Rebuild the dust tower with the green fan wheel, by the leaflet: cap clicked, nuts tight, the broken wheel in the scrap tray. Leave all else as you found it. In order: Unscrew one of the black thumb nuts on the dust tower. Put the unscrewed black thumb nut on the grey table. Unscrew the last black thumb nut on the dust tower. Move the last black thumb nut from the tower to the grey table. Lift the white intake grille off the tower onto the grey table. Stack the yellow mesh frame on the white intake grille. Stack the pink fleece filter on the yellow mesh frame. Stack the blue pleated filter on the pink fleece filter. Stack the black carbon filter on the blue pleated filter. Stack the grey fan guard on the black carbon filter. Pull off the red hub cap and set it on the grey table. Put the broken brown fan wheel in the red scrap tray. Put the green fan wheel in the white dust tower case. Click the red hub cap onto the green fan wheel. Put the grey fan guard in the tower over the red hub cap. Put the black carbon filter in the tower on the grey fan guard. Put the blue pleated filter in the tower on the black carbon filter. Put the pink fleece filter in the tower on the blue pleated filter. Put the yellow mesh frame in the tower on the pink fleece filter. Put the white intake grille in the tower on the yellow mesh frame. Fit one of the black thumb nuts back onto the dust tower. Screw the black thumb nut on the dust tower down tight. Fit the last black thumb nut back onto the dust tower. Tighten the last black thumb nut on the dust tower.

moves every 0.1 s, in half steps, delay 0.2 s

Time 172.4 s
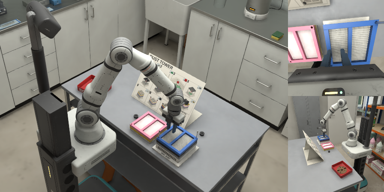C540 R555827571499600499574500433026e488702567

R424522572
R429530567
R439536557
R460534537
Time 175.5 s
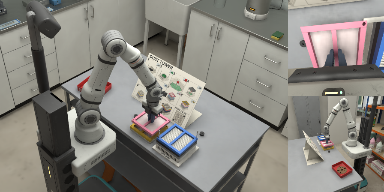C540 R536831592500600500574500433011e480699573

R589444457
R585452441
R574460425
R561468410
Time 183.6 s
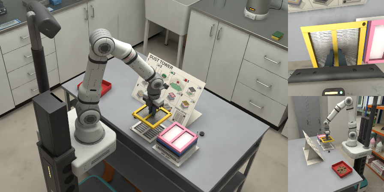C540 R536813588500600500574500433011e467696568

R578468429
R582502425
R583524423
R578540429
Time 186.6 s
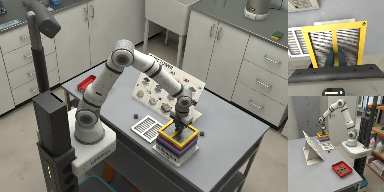C540 R568820559499600500574500433011e495704562

R500530500
R500528500500500500515
R500516500
R500506500
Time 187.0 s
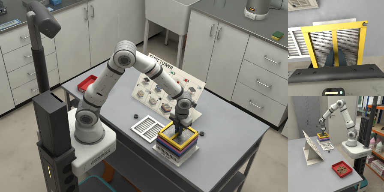C540 R568825559499600500574500433011e498706562

hold
hold
hold
R500496500
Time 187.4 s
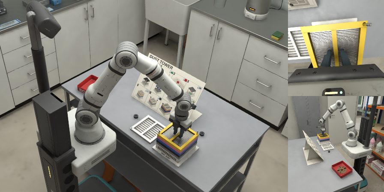C540 R568827559499600500574500433026e498706562

R500486500
R496474502
R482468515
R466468531
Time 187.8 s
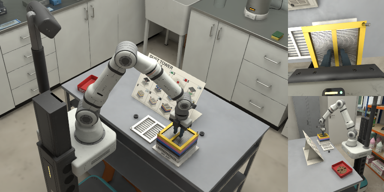C540 R568824559499600500574500433026e497705562

R445480551
R430492566
R420502574
R420508574
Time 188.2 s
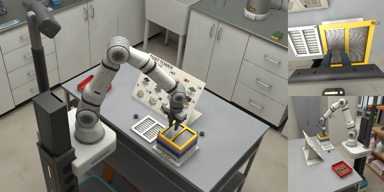C540 R557820569500600499574500433026e486701566

R422520571
R426534568
R433552563
R444568553
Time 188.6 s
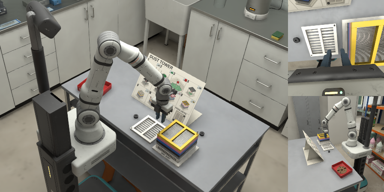C540 R541824584500600499574499433026e478698570

R462582538
R476582521
R490564510
R495542504
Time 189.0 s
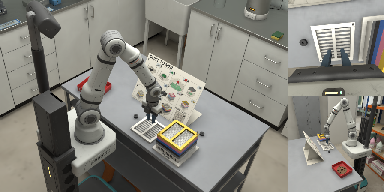C540 R532840592500600499574500433026e486701576

R499520502
hold
hold
hold
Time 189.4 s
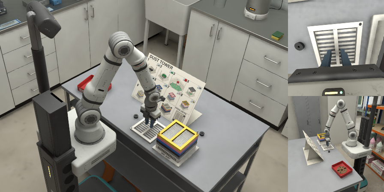C540 R531845593499600499574500433026e491704578

hold
R502514497
R501526494
R502534497
R500532500
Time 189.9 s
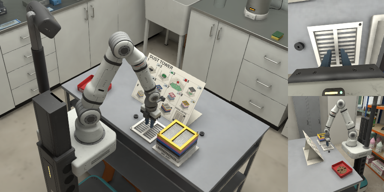C540 R531848592499600499574500433026e494705579

R500520500
hold
hold
R498498499500500500482
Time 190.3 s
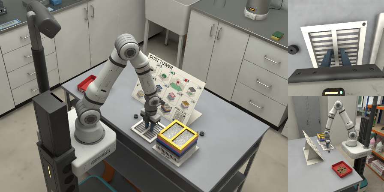C540 R532852592499600499574500433026e498708580

hold
R500500500
hold
hold
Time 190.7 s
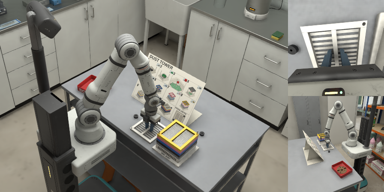C540 R531852592499600499574500433012e498707580

hold
R500500500500500500496
R500496500
R500488500
R500468500
R500444500
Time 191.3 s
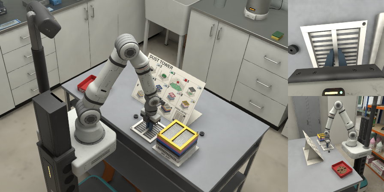C540 R532851592499600499574500433011e497707580

R501420498
R503404495
R507396492
R511396488
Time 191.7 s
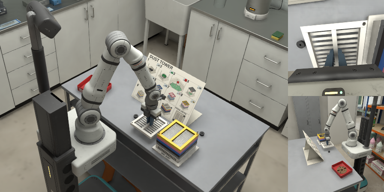C540 R532836592500600499574500433011e483700575

R520398481
R529406473
R544430460
R556456447
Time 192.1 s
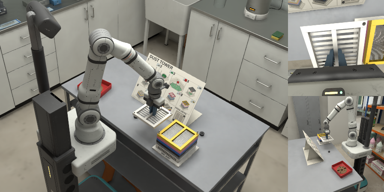C540 R537813587500600500574500433011e468696569

R569480436
R575496430
R578506429
R578510429
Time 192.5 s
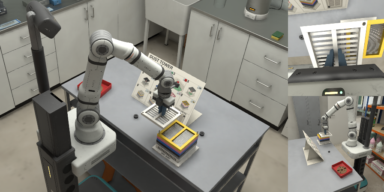C540 R552809574499600500574501433011e474697567

R573514434
R564518442
R544522460
R522520478
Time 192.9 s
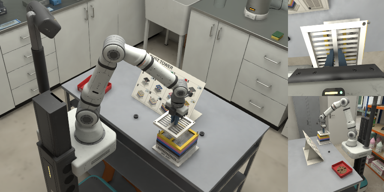C540 R565812562499600500574501433011e488701563

R508512493
R501504498
hold
hold
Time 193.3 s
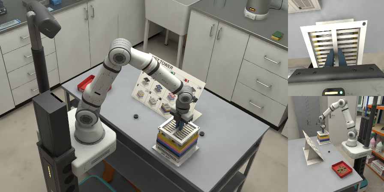C540 R568815559499600500574500433011e492703562

R500500500
R500504500
R500506500
R500510500
R500510500
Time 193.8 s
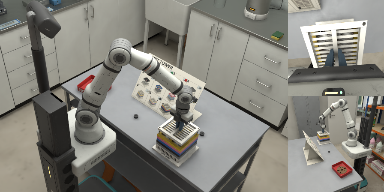C540 R568816559499600500574500433011e492703562

R500512500
R500512500
R500512500
R500510500
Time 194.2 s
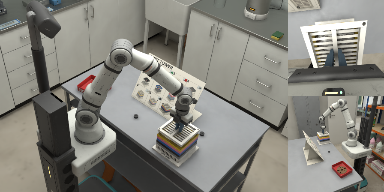C540 R568818559499600500574500433011e493704562

R500510500
R500508500
hold
hold
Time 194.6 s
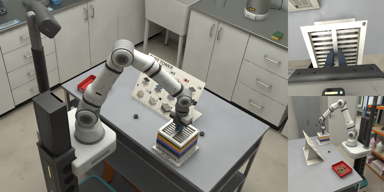C540 R568820559499600500574500433011e495704562

hold
R500504500
R500510500
R500512500
R500512500500500500515
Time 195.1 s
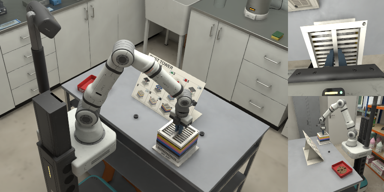C540 R568822559499600500574500433011e495705562

hold
hold
hold
hold
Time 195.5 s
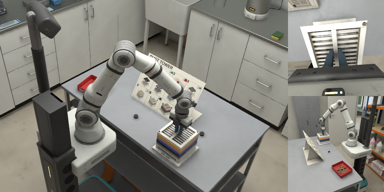C540 R568823559499600500574500433026e496705562

R498500499
R498498499
R500486500
R503474502500498500514
R520466514500490500500
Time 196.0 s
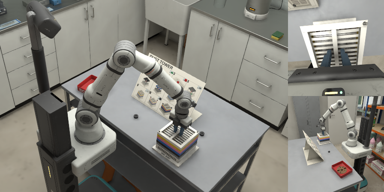C540 R568822559499600500574500433026e495705562

R539466529500478500500
R565476547500464500500
R582490559500452500500
R590502564500446500500
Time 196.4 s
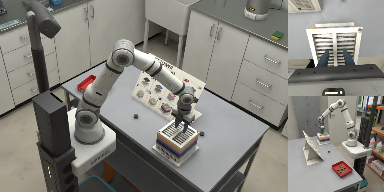C540 R573816563500600499581500442040e498706564

R589512565500446500500
R587530562501446498500
R582548559501446498500
R569568549501448498500
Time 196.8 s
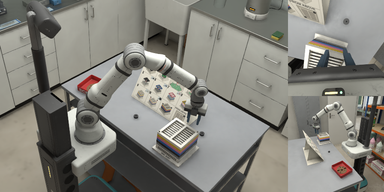C540 R592817576499600499597501477040e513716570

R554584538500448500500
R536590525500446500500
R522586515501448498500
R510568506501458498500
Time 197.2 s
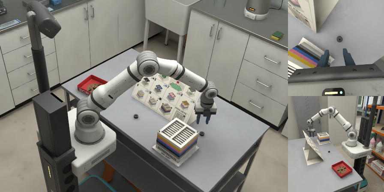C540 R605832586499600499599501516040e527729575

R503548502501470498500
R500524500501484498500
R498508499
R498500499500500500500
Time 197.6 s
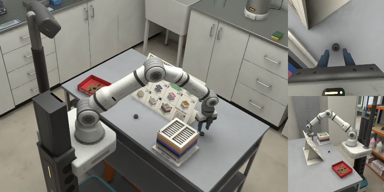C540 R607846588500600500590501543040e531735576

R500500500
hold
R500502500
R500514500
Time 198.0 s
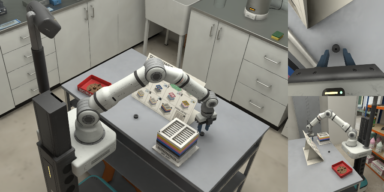C540 R607846587500600500590501543040e531735576

R500528500
R500536500
R500532500500500500479
R498520499
